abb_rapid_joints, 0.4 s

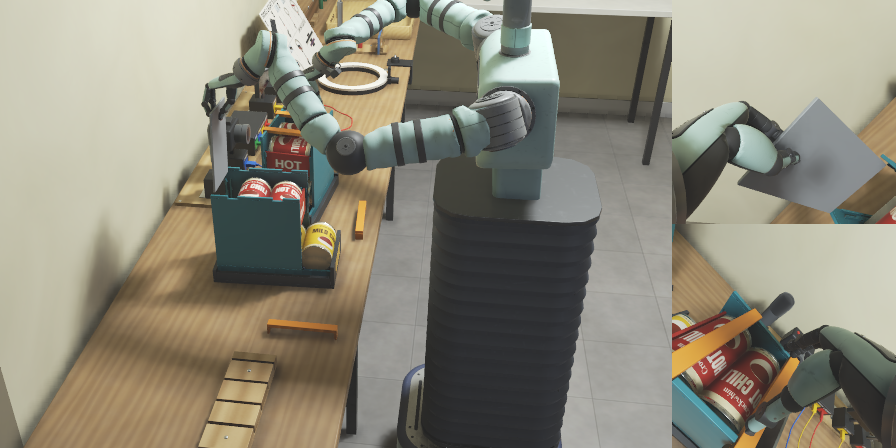R joints 82 67 -78 110 -143 76 -131, 528 -206 271, 0 0 -100, 100 0 0, 81, tips 13 -10 103, 18 89 104, 3 90 105. L joints 73 26 -25 75 59 -109 65, 657 136 394, 18 11 -98, -98 3 -18, 0, tips 13 -34 104, 18 -44 106, 3 -44 105. Torso joints 330. Base. Camera 129 1790 1177, 13 -84 -53, -99 -15 -1
T_ROB_R: MoveAbsJ [81.7,67.5,-78.1,110.2,-143.1,76.2,-131.1], vmax, fine, tool0;
T_ROB_R: g_MoveTo 80.6;
T_ROB_R: Set_thumb [12.6,-10.3,103.3];
T_ROB_R: Set_index [17.8,89.0,104.3];
T_ROB_R: Set_middle [3.4,89.6,105.3];
T_ROB_L: MoveAbsJ [73.3,25.9,-25.3,75.3,58.5,-109.3,65.5], vmax, fine, tool0;
T_ROB_L: g_MoveTo 0.0;
T_ROB_L: Set_thumb [13.0,-33.6,103.7];
T_ROB_L: Set_index [17.7,-44.1,105.6];
T_ROB_L: Set_middle [2.8,-44.1,104.9];
Set_torso [329.7];
Set_base [0.0,0.0,0.0];

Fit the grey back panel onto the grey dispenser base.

T_ROB_R: MoveAbsJ [81.8,67.4,-78.1,110.2,-143.1,76.3,-131.1], vmax, fine, tool0;
T_ROB_L: MoveAbsJ [70.9,27.2,-23.2,77.0,59.4,-106.9,65.5], vmax, fine, tool0;
T_ROB_L: Set_thumb [18.9,-71.9,77.0];
T_ROB_L: Set_index [14.7,-13.9,85.5];
T_ROB_L: Set_middle [4.9,-28.1,94.8];
